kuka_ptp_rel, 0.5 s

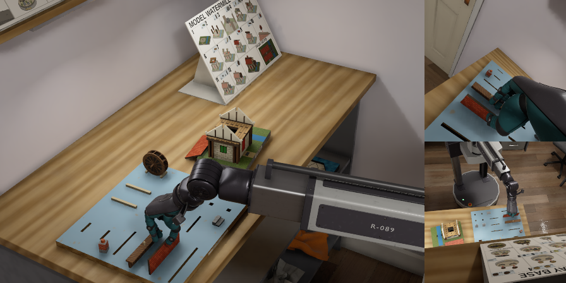R joints 0 94 90 -12 -59 19, 728 -13 930, 0 0 -100, 96 -28 0, 16, tips 15 32 122, 24 64 123, 6 63 122, -8 32 78, -18 32 71. Torso joints 592. Base. Camera 336 1049 1954, 20 -80 -56, -97 -24 -2

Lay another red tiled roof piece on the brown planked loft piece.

PTP_REL {A1 -0.08, A2 -1.82, A3 -0.9, A4 -0.29, A5 1.77, A6 0.53}
GRIP(15.9)
